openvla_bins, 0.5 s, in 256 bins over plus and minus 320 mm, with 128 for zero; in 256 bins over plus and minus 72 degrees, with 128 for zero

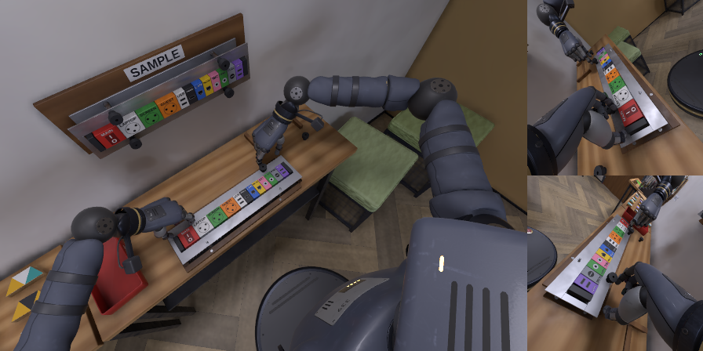R 19 -59 772, 2 48 88, -79 55 -29, 31, tips 15 18 124, 13 83 125, 6 43 74, -10 40 66, -21 39 60. L -227 143 662, 1 48 88, -79 54 -29, 28, tips 15 -18 124, 16 -79 126, 6 -43 74, -10 -40 66, -21 -39 59. Base. Camera 711, -2 -48 -88

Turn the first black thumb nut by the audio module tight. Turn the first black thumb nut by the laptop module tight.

135 134 123 128 128 128 66 128 128 128 129 126 128 128 128 128 128 128 128 128 128 128 122 122 133 128 128 128 69 128 128 128 128 128 128 128 128 128 128 128 128 128 128 128 128 128 128
